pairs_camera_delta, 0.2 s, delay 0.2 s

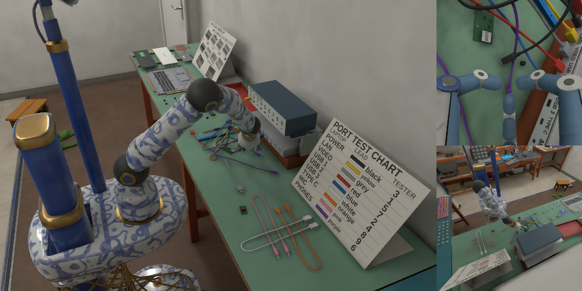R 126 1 1504, 5 29 96, 86 -49 11, 21, tips 0 -19 133, 16 9 133, -16 9 133. Base. Camera 1722, -3 -82 -57

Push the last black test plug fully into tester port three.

position x=-14 y=-3 z=+19 rotation rx=+4.3 ry=+18.8 rz=+12.3 grip=-1 thumb thumb_x=+0 thumb_y=+1 thumb_z=+0 index index_x=+0 index_y=+0 index_z=+0 middle middle_x=+0 middle_y=+0 middle_z=+0 | base forward=+0 left=+0 turn_left=+0.0
